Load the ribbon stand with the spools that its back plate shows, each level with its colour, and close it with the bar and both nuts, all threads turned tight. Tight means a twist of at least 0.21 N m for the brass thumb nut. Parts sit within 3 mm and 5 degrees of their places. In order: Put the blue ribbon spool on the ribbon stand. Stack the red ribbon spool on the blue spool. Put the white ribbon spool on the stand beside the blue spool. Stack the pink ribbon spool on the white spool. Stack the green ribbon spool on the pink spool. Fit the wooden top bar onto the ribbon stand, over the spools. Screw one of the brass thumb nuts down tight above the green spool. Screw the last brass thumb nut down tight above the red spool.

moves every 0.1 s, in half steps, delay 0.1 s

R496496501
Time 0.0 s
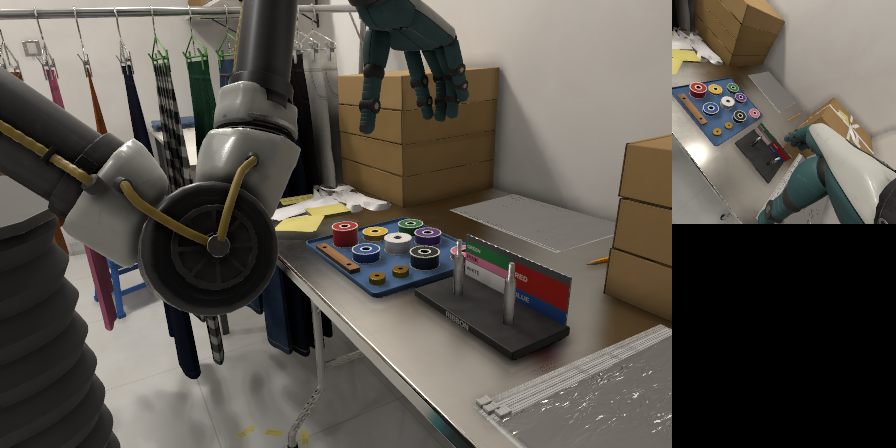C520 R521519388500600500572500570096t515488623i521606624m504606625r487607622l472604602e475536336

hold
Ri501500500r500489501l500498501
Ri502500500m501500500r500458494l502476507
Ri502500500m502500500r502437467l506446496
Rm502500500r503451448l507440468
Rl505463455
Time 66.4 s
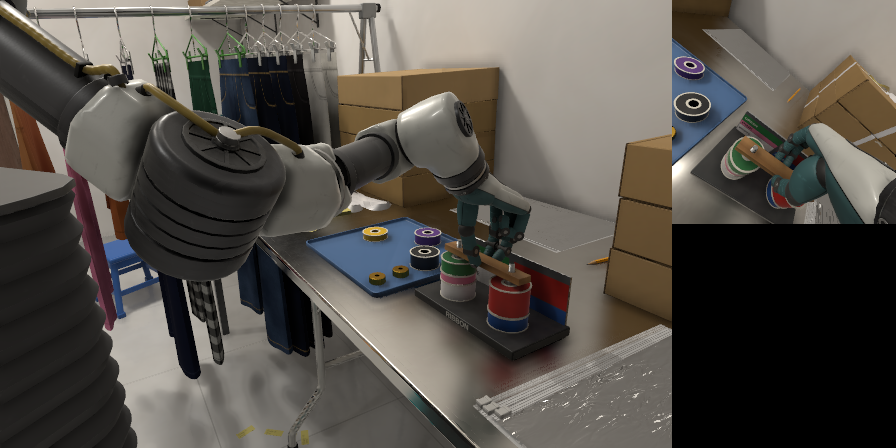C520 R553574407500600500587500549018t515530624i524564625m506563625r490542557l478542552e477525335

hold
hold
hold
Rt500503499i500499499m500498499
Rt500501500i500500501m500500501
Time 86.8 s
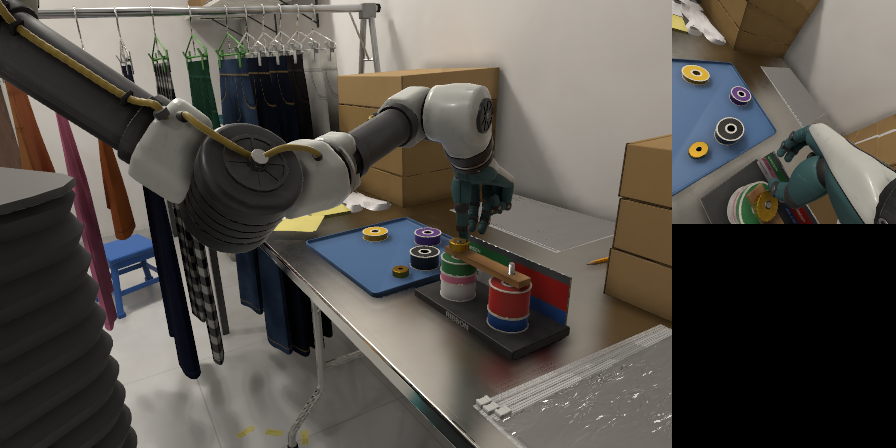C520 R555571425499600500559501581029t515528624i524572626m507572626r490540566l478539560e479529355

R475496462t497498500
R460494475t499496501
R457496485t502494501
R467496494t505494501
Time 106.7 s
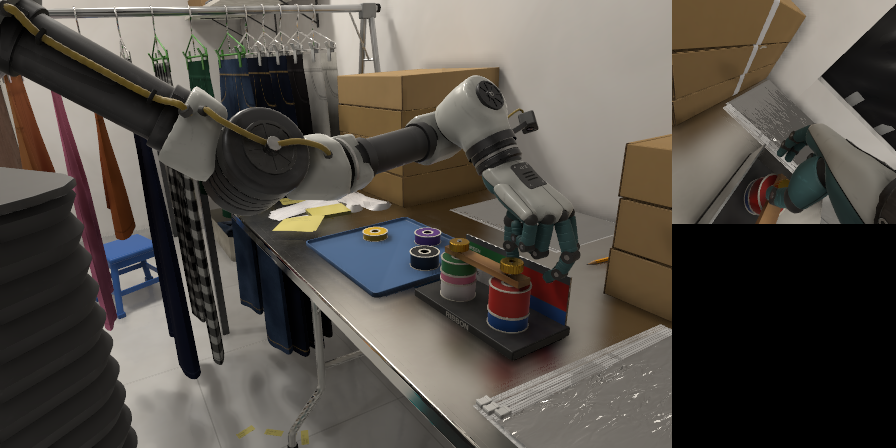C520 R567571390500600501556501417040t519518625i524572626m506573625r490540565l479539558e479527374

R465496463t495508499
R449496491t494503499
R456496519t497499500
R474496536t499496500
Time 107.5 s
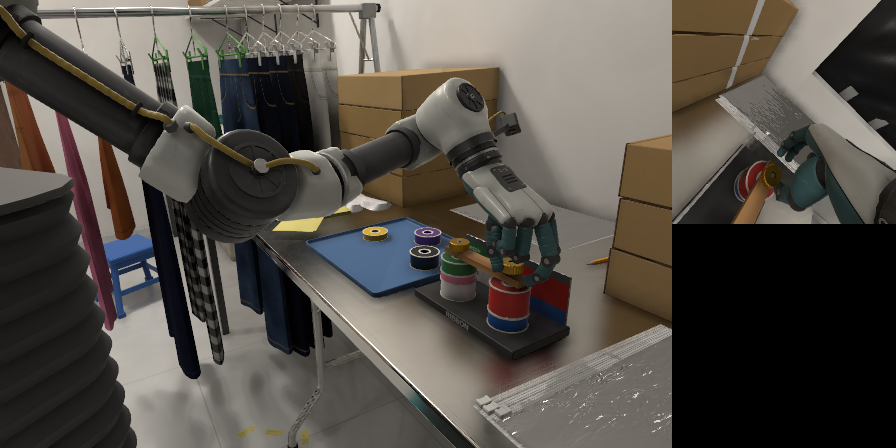C520 R560571393500600500557500418039t508519624i524572626m506573625r490540566l479539559e476531373

R539496489t510503500
R532496470t507507499
R513494456t503508499
R490492451t500506499
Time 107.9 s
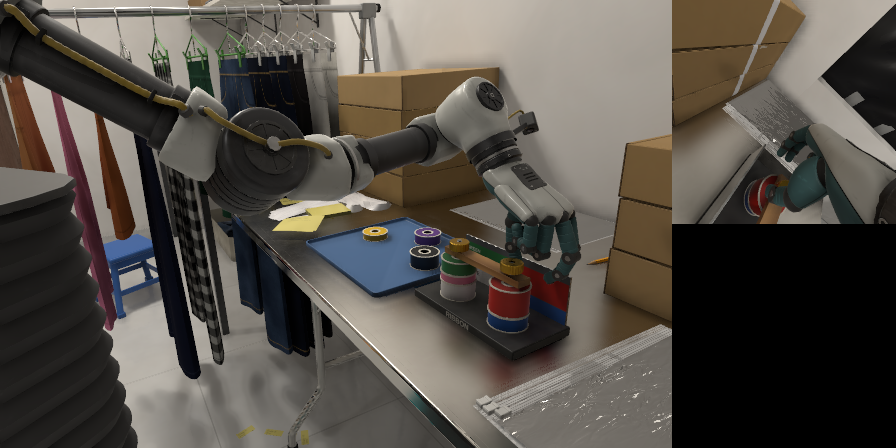C520 R567571391500600500556500417039t520518625i524572626m506573625r490540566l479539559e479528374

R466494467t497504500
R451496493t494502500
R456496521t494499500
R470498537t494494501
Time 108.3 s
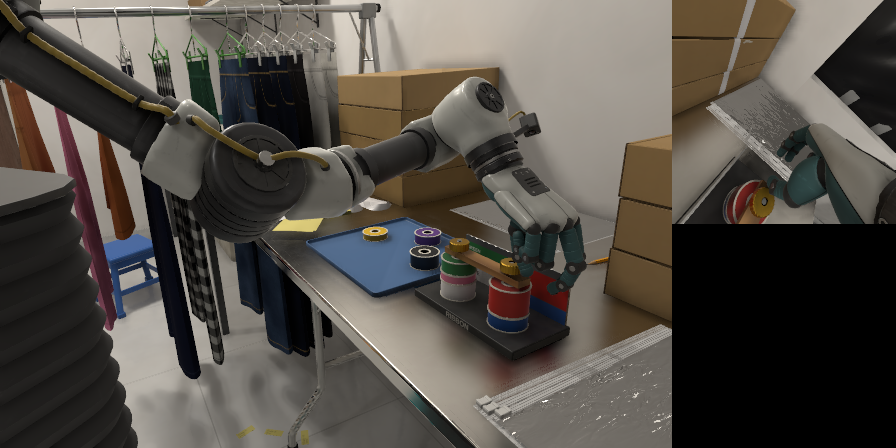C520 R561571386501600500556500417028t518529623i524572626m506573625r490540566l479539559e477532364

R486498547t497491501
R497498547t500489502
R504498537t504490502
R502498520t505495501
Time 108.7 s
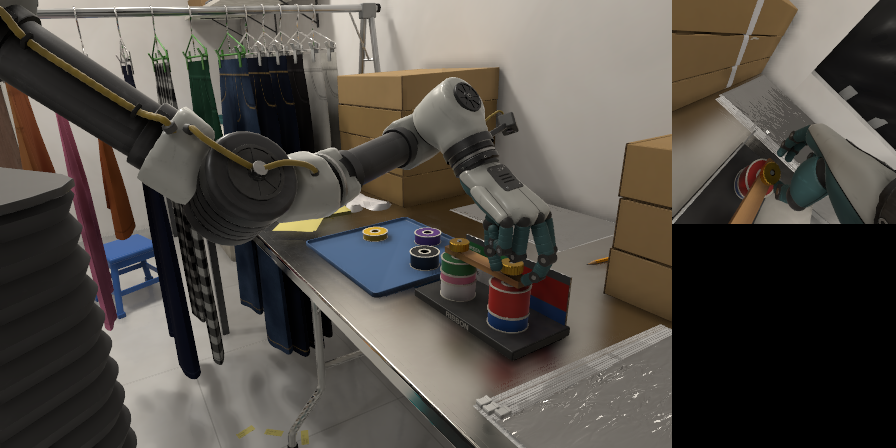C520 R558571394500600500556500417037t512521624i524572626m506573625r490540566l479539559e475532373

Rt502500500
Rt501503500
hold
R497494499
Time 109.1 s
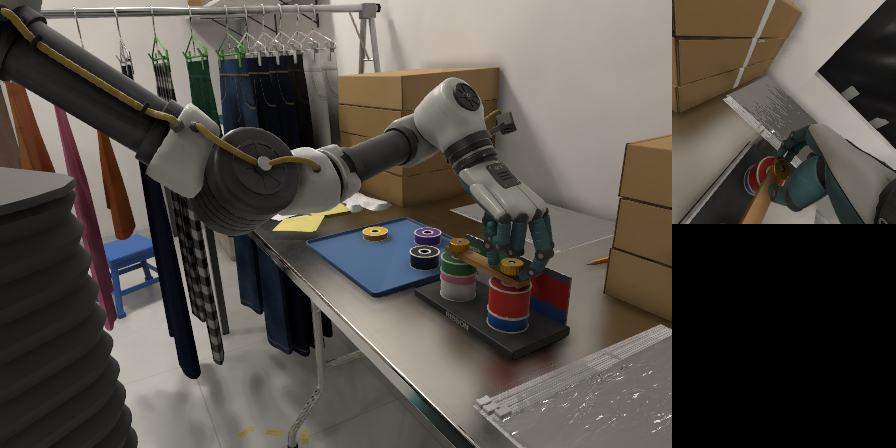C520 R559571396500600500556500417038t515520625i524572626m506573625r490540566l479539559e475532374

hold
hold
hold
R516496493
R536496486
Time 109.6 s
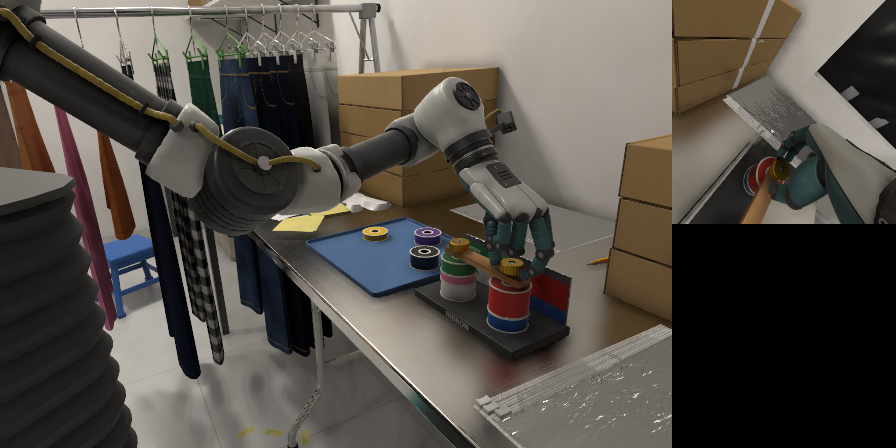C520 R561571395500600500556500417039t515519625i524572626m506573625r490540566l479539559e476531374

R539496479
R530496469t500505499
R512496454t500508499
R491496448t498509498
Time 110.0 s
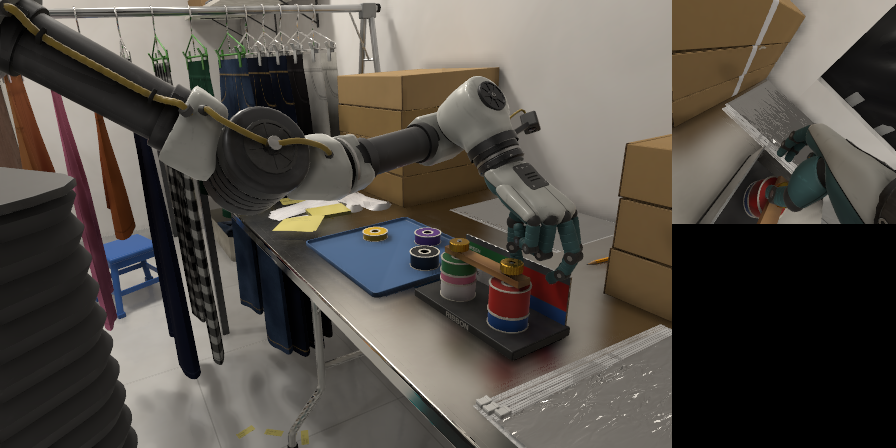C520 R567571391500600500556500417040t520518625i524572626m506573625r490540566l479539559e479528374

R465496463t495508498
R448496490t492503499
R456496519
R474498536t497496501
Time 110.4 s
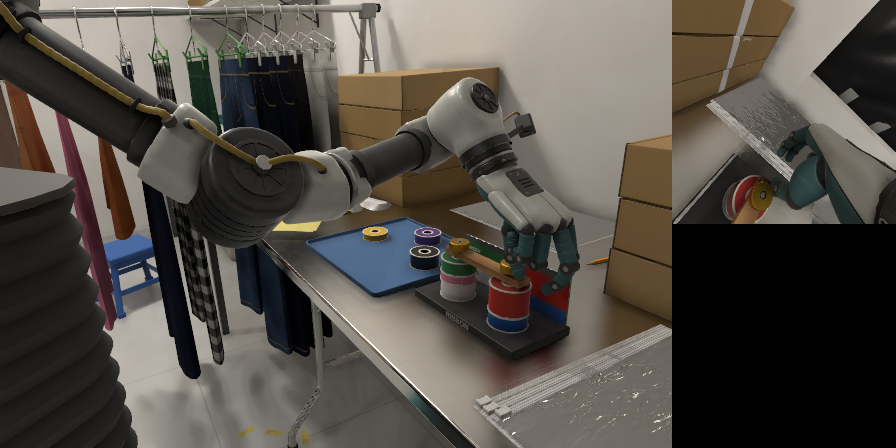C520 R559571387500600500556500417030t513527623i524572626m506573625r490540566l479539559e477532364

R495498542t500495501
R510498537t503493502
R525496524t507494502
R533496510t510498501
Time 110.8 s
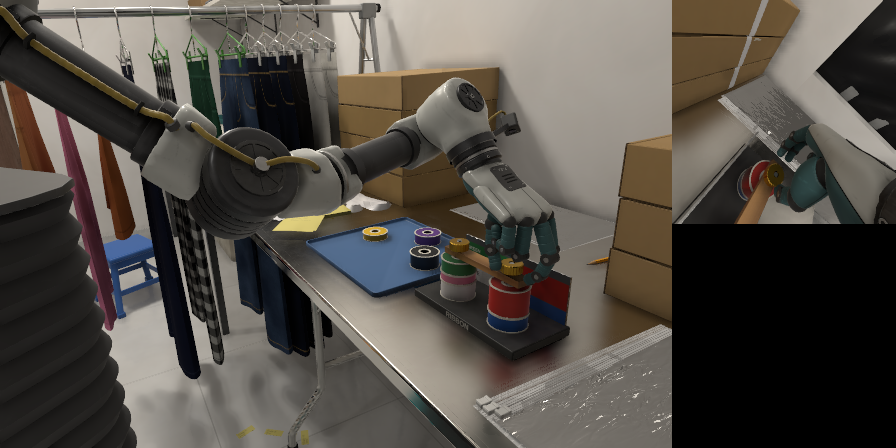C520 R560571394500600500557500418040t508517624i524572626m506573625r490540566l479539559e476531373

R536496488t510502500
R532494470t508506500
R513494456t503507499
R491494453t499507499
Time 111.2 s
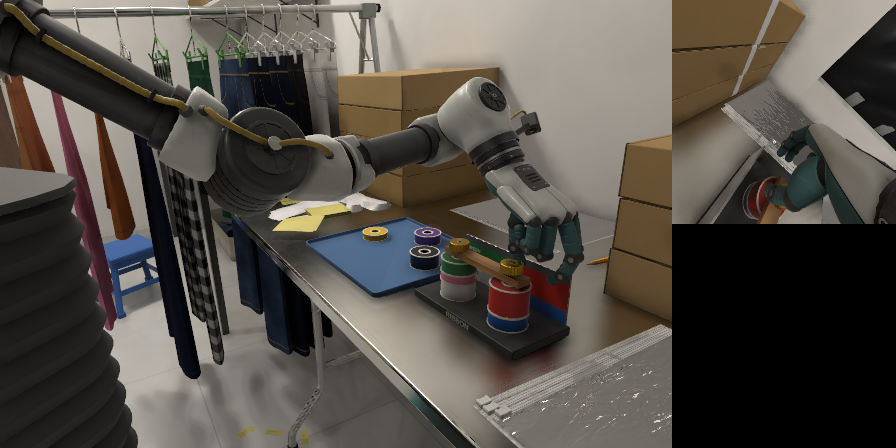C520 R567571390500600500556500417039t521519625i524572626m506573625r490540566l479539559e479528374

R466494467t496505499
R451496491t493502500
R455498517t492498501
R471498535t493493501
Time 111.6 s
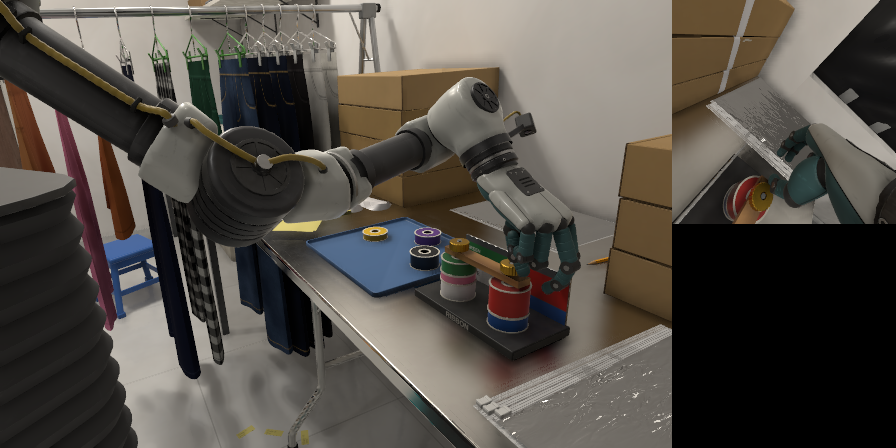C520 R560571387500600500556500417027t517531623i524572626m506573625r490540566l479539559e477532364

R493498542t496490502
R509498539t500489502
R524498528t505490502
R533496512t508495501
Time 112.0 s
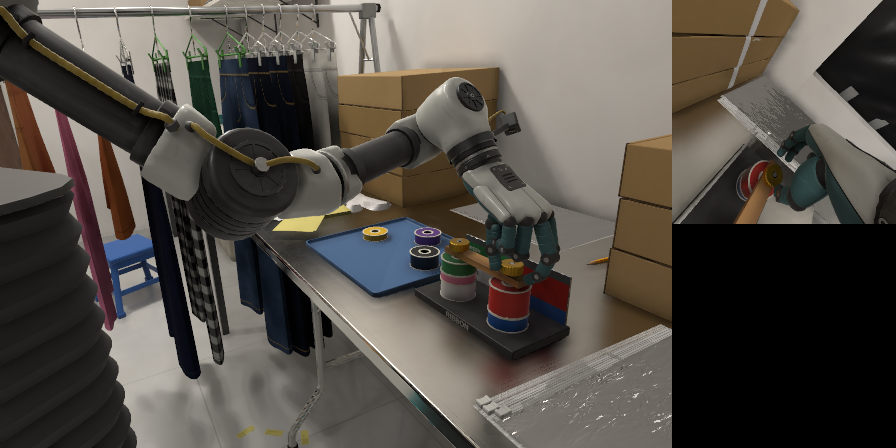C520 R560571394500600500557500418041t509517625i524572626m506573625r490540566l479539559e476531373

R537496490t507500500
R529496474t505504500
R511494456t503507499
R490494451t500508499
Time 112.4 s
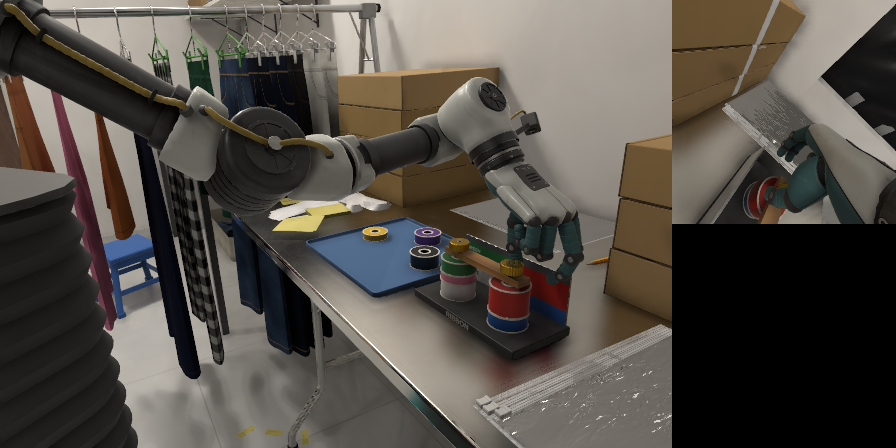C520 R567571390500600500556500417043t521514625i524572626m506573625r490540566l479539559e479528374

R466496467t496509499
R451496491
R453496517t491500500
R468498536t491494501
